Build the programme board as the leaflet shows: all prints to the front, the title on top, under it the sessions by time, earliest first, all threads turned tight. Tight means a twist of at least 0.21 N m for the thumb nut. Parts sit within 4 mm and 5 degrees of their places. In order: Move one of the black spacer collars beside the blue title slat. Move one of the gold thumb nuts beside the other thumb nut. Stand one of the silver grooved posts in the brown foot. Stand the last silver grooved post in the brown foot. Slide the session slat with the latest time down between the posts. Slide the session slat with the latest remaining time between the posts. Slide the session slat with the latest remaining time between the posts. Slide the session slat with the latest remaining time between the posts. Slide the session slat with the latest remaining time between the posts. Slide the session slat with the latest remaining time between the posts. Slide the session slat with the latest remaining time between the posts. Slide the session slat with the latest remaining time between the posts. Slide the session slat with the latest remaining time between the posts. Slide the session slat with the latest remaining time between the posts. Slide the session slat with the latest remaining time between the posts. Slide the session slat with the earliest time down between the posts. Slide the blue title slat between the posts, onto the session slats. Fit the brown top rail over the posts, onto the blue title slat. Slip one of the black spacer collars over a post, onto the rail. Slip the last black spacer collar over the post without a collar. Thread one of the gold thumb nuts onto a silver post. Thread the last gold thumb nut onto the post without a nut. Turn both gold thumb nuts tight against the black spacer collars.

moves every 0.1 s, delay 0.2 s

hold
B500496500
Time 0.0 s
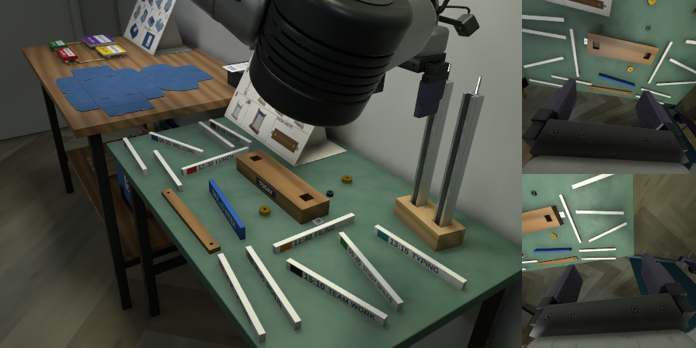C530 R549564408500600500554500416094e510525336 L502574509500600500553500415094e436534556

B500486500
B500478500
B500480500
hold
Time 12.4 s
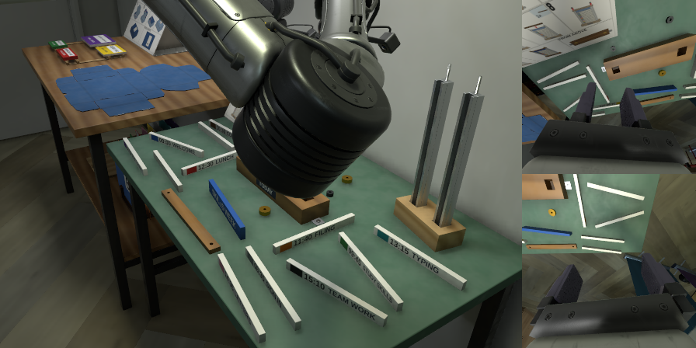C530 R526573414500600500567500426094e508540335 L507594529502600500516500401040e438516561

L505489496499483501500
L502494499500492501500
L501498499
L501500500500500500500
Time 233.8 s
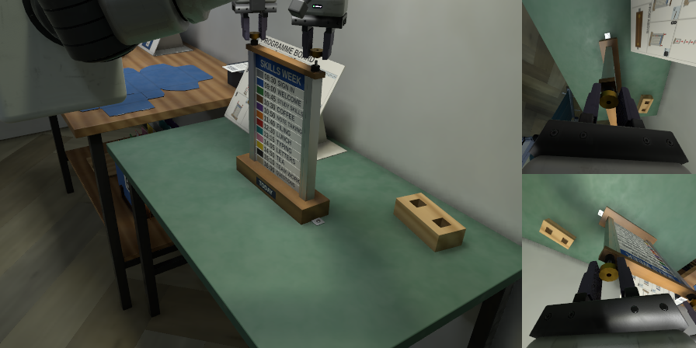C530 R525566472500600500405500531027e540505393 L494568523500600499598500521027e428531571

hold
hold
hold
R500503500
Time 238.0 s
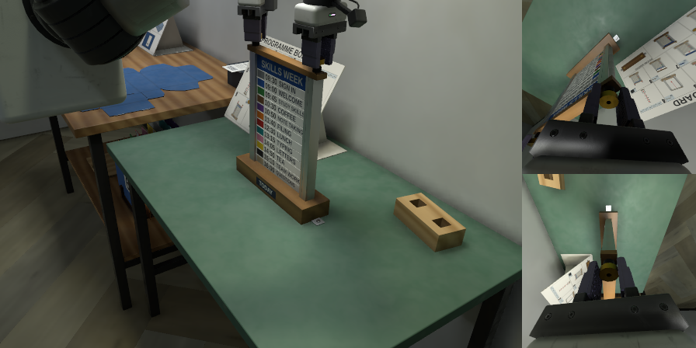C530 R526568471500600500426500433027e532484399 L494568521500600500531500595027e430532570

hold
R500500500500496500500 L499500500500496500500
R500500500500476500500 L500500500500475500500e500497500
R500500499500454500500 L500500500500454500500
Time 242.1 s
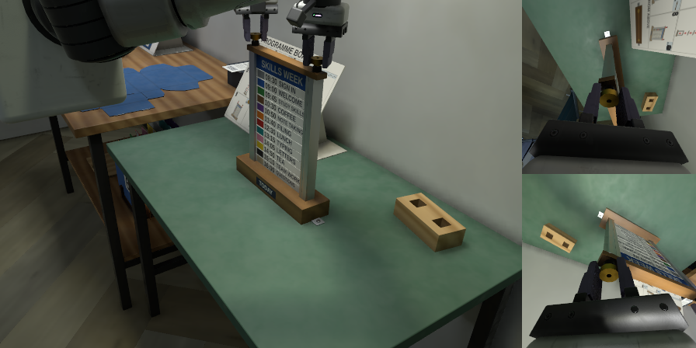C530 R526568471500600500410500543027e541508392 L494568521500600500600500507027e430532570

R500500500500560499500 L500500500500560499500e500497500
R500500500500560499500 L501500500500560500500
R500500499500560500500e498492501 L500500500500559500500
R501500499500560500500 L500500499500560500500
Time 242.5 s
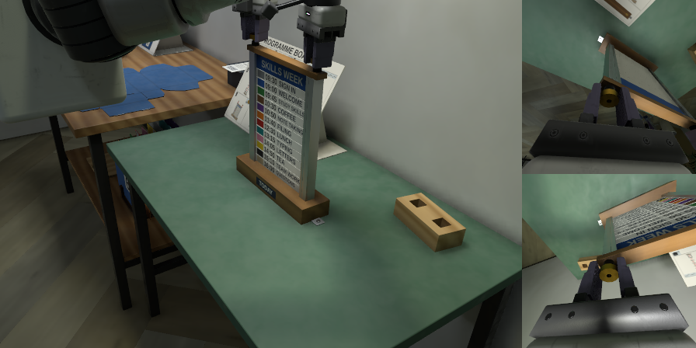C530 R526568471500600500473500596027e540506392 L494568521500600500571500429027e430531570

R500500500500560500500 L500500499500560500500
R500500500500560500500e497490503 L500500500500560500500
R500500500500560500500 L500500500500560500500
R500500500500560500500 L500500500500560500500e500498500
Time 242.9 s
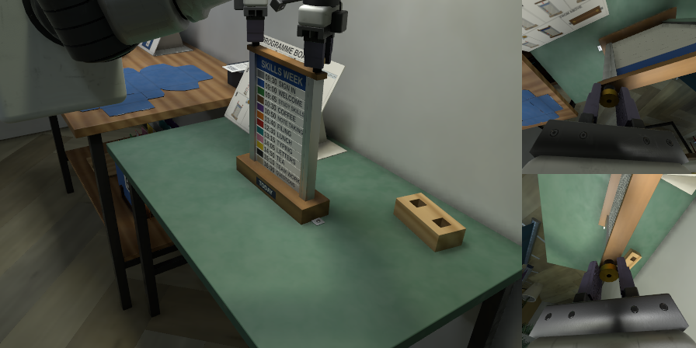C530 R526568471500600500557499582027e540503392 L494568521500600500492500400027e430531570

R500500500500560500500 L500500500500560500500
R500500500500560500500e497490502 L500500500499560500500
R500500500500560500500 L500499500499560500500
R500500500500557500500e496489503 L500499500500557500500
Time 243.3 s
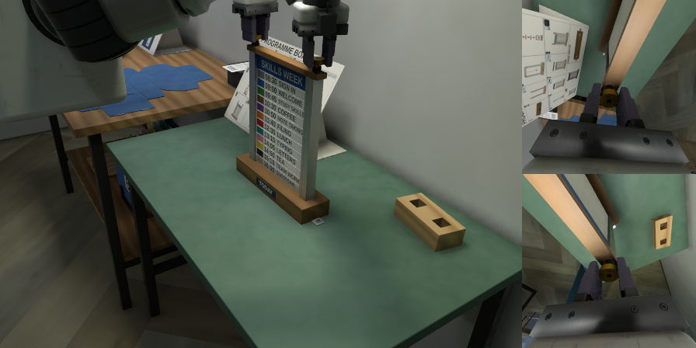C530 R526568471500600500600500498027e538498394 L494568521500600500413500452027e430531570

R500500500500544500500 L500499500500544500500
R500499500500529500500 L500499500500529500500
R500499500500522500500 L500499500500521500500
R500499500500520500500 L500499500500520500500
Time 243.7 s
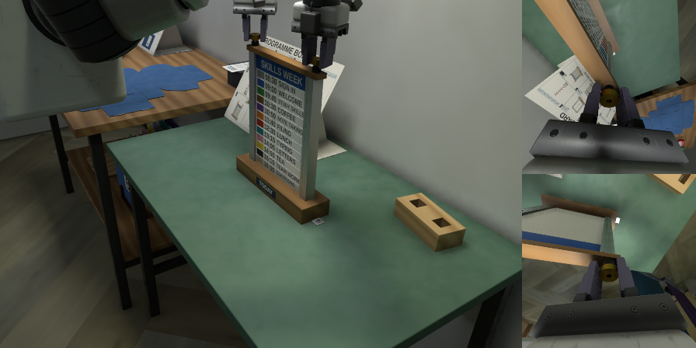C530 R526568471500600500574500433027e537495395 L494569521499600500402500521027e430532570

R500499500500519500500 L500499500500520500500
R500499500500522500500e497493502 L500499500500522500500e500496500
R500499500500536500500 L501499500500535500500
R501499500500550500500e494488504 L501499500500551500500
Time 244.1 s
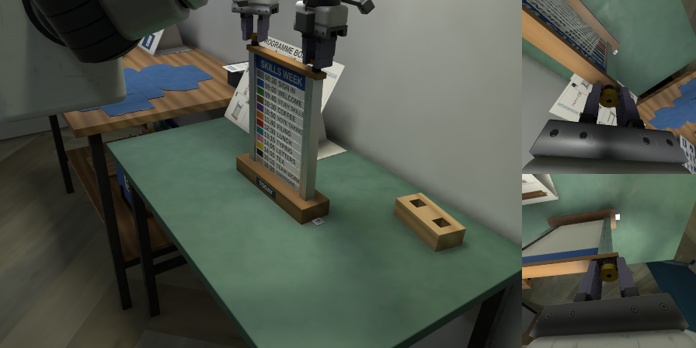C530 R526568471500600500554500416027e537494395 L494569521499600500411500546027e430532570

R501499500500558500500 L500499500500558500500
R500499500500560500500e493485506 L500499500500560500500
R499499500500560500500 L500499500499560500500
R500499500500556500500 L500500500499556500500
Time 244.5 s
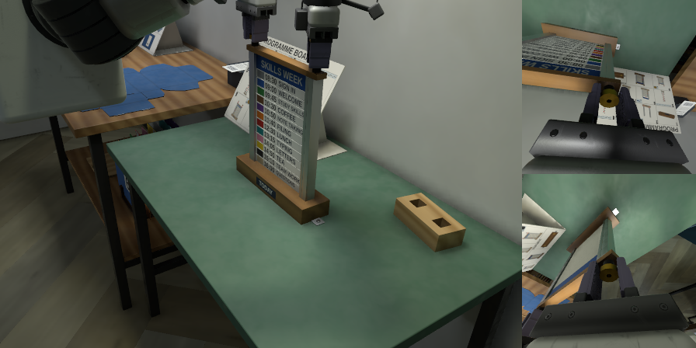C530 R526569471499600500481500402027e534488397 L494568521499600501467499594027e430531570

R501499500500536500500 L500500500500536500500
hold
R500499500500502500500
L501499500500500500500
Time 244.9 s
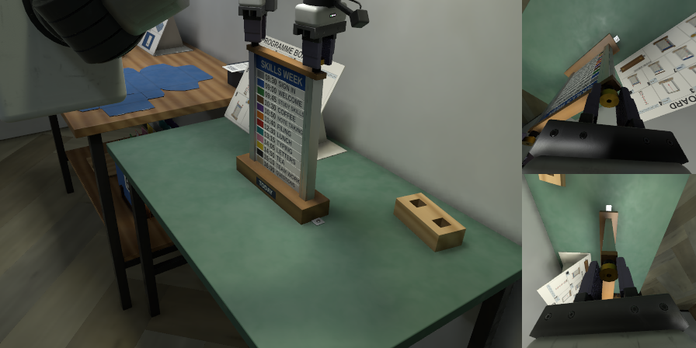C530 R526568471499600500427500432025e532485398 L494569521500600500529500596027e430532570

R500499500499500500504
L500499500
hold
R500500500500500500500
hold
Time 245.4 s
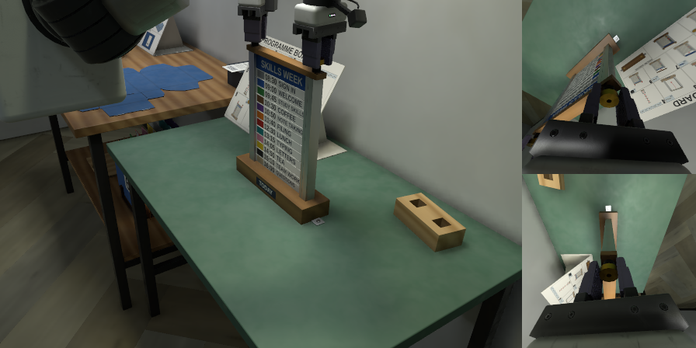C530 R525568471500600500426500433025e532485398 L494569521500600500531500595027e430532570

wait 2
L501498501
hold
L500499500
hold
R500499500500500500511 L500499500500500500510
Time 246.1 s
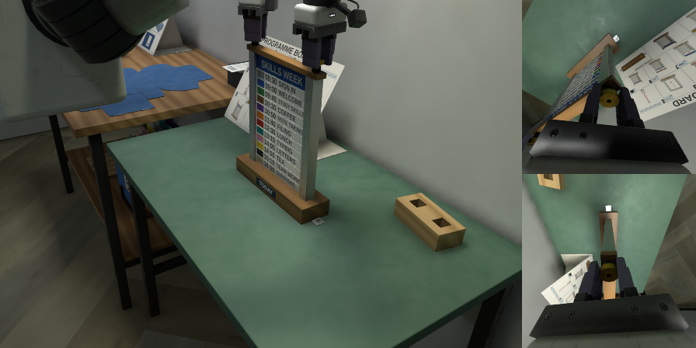C530 R525568471500600500426500433025e532485398 L494568521500600500531500595027e430532570

hold
hold
hold
R501500500
hold
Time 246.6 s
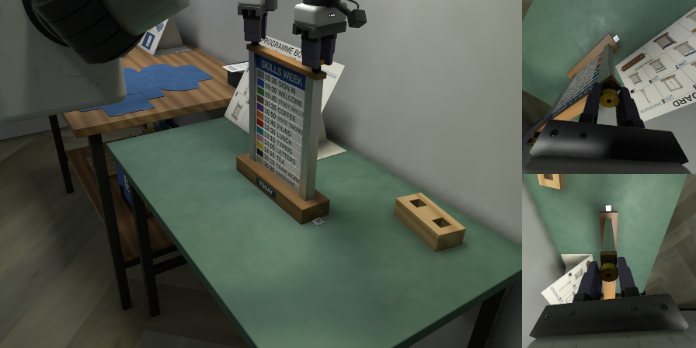C530 R525568471500600500426500433032e532485398 L494568521500600500531500595027e430532570

R500501500500487500500e500501500 L500501500500487500500e499497501
R500500500500464500500 L500501500500464500500
R500500500500447500500 L499500500500447500500
R500500500500441500500e507513495 L499500499500441500500
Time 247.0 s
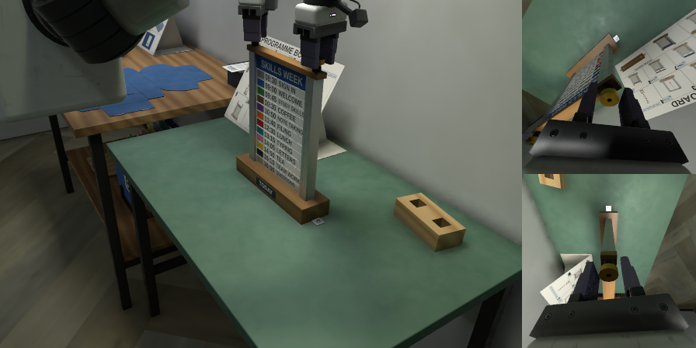C530 R526568471500600500436500423036e533486398 L495568521500600500517500599037e430531570

R500500500500440500500 L500500500500441500500
R500500500500440500500 L500500500500440500500
R500501500500441500500e505512496 L500500500500440500500e500498500
R500500500500440500500 L500500500500440500500
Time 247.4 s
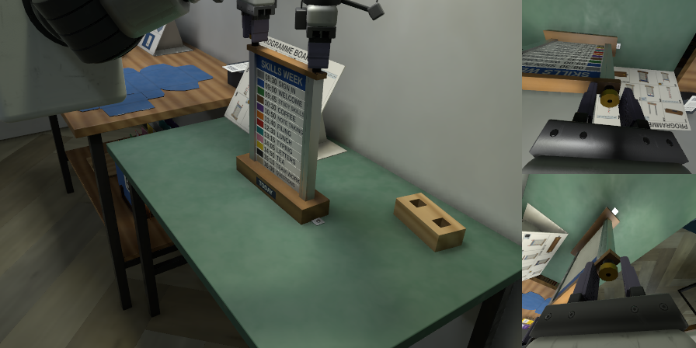C530 R526568471500600500505500400036e535490396 L494568521500600500446500584037e430531570

R500500500500440500500e504510496 L500499500500440500500
R500500500500440500500 L500500500500440500500
R500500500500441500500e503509498 L500500500500441500500
R500500500500440500500 L500500500500440500500
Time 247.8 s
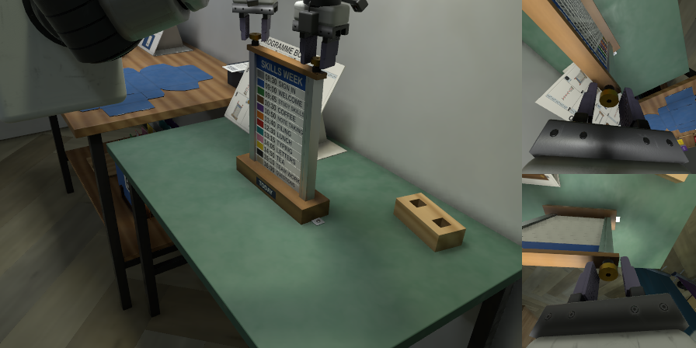C530 R526568471500600500580500439036e537496394 L494568521500600500401500512037e430531570

R500500500500440500500e503508498 L500500500500440500500e500497500
R500500500500440500500 L500500500500440500500
R500500500500440500500e502507499 L500500500500440500500
R500500500500441500500 L500500500500441500500
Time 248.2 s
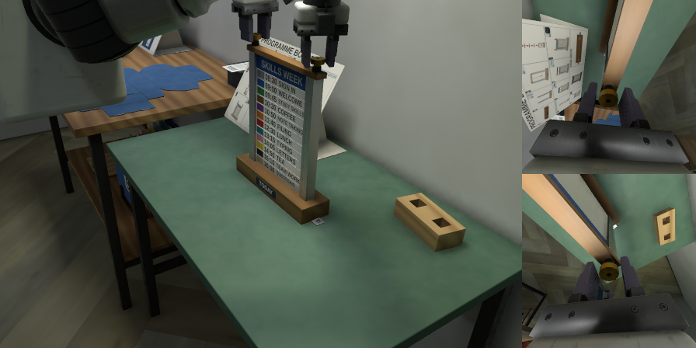C530 R526568471500600500598500522036e539500393 L494568521500600500426500432037e430531570

R500500500500441500500 L500500500500441500500
R500500500500440500500e502508499 L500500500499440500500e500498500
R500500501500440500500 L500500500499440500500
R500500500500440500500e501504499 L500500500500440500500
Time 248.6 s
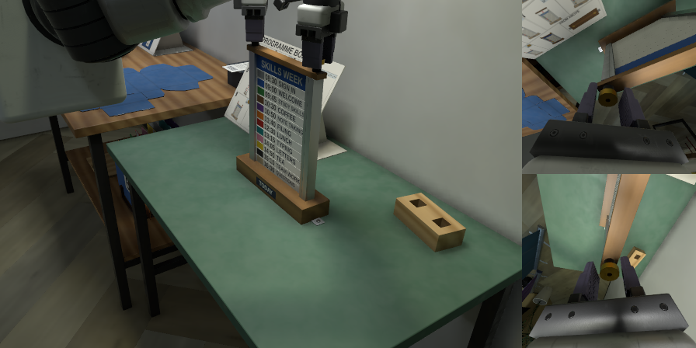C530 R526568471500600500546500589036e540504392 L494568521500600500504500400037e430531570

R500501500500440500500 L500500500500440500500
R500500500501440500500 L500500500500440500500
R500500500501440500500e502508497 L500500500500440500500
R500500500500441500500 L500500500500441500500
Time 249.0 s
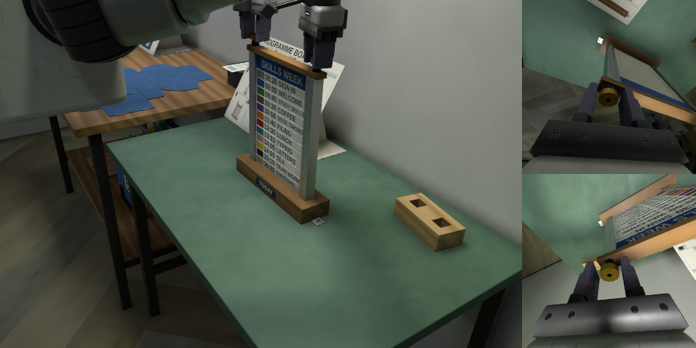C530 R526568471500600500452500587036e541508392 L494568520500600500586500448037e430531570

R500499500500453500500 L500500500500453500500
R500500500500476500500 L500500500500476500500e500497500
hold
hold
